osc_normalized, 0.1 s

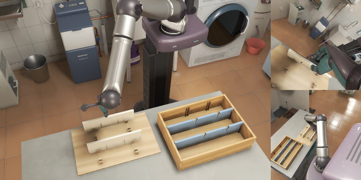R 322 -459 126, 0 -1 -100, -100 2 0, 27, tips 15 26 124, 21 68 125, 4 68 125, -13 68 122, -27 70 109. Base. Camera 1086 -565 1106, -63 22 -74, 35 94 -3

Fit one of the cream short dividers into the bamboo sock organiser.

[0.003, -0.001, -0.062, 0.000, 0.000, 0.000, 0.42, 0.000, 0.000, 0.000, 0.000, 0.000, 0.000, 0.000, 0.000, 0.000, 0.000, 0.000, 0.000, 0.000, 0.000, 0.000, 0.000, 0.000, 0.000]
